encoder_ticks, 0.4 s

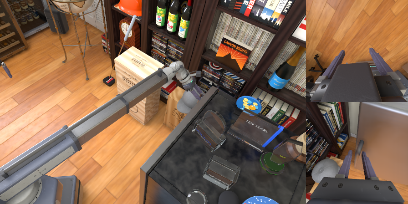R joints 52 236 232 -45 -73 -106, 496 -1010 733, -36 -64 -68, -87 49 0, 30. L joints 0 155 187 0 -90 0, 793 169 657, 0 0 -100, 0 -100 0, 80. Torso joints 406. Camera -228 -603 1697, 59 -11 -80, -10 -99 6
2643,236,232,1537,1216,840,30,2048,155,187,2048,1024,2048,80,406

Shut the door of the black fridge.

2617,229,225,1532,1196,859,70,2048,155,187,2047,1024,2049,80,406
